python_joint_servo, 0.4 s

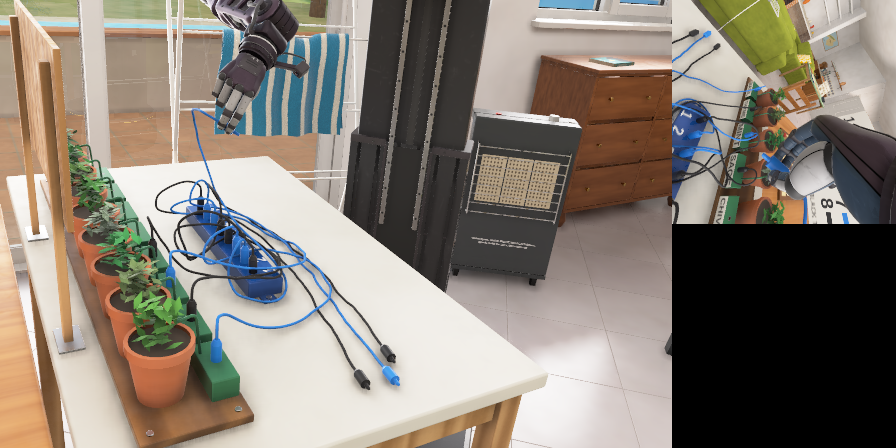R joints -19 53 -23 136 -10 -66 35, 344 -249 245, 22 -37 -90, 95 28 11, 9, tips 13 29 103, 19 51 104, 5 50 104, -9 36 47, -18 35 42. Torso joints 887. Base. Camera 1297 171 536, -89 -21 -40, -27 96 9
arm.servo_j([-0.337, 0.932, -0.407, 2.376, -0.179, -1.144, 0.603])
arm.gripper.move(0.009)
arm.move_thumb(0.013, 0.029, 0.103)
arm.move_index(0.019, 0.051, 0.104)
arm.move_middle(0.005, 0.050, 0.104)
arm.move_ring(-0.009, 0.036, 0.047)
arm.move_little(-0.018, 0.035, 0.042)
torso.move(0.887)
base.move(0.000, 0.000, 0.000)

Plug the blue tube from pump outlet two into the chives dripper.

arm.servo_j([0.101, 0.911, -0.593, 2.224, 0.179, -1.176, 0.310])
arm.gripper.move(0.000)
arm.move_thumb(0.015, 0.041, 0.099)
arm.move_index(0.018, 0.045, 0.102)
arm.move_middle(0.004, 0.046, 0.101)
arm.move_little(-0.018, 0.035, 0.043)
